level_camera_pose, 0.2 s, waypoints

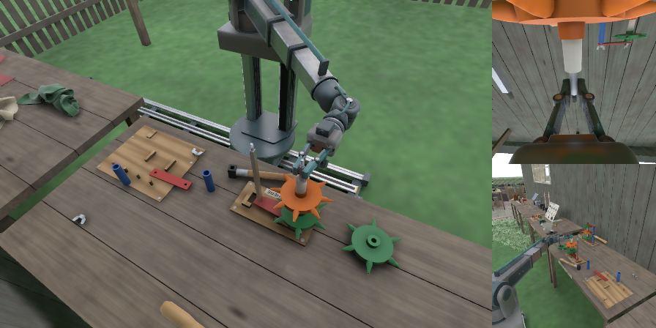R 90 468 372, -58 -2 -82, 82 -5 -58, 11. Base. Camera 1465, -6 76 64, 100 7 0
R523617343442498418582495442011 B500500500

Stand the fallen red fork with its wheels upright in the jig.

R521617344442497418582496442000
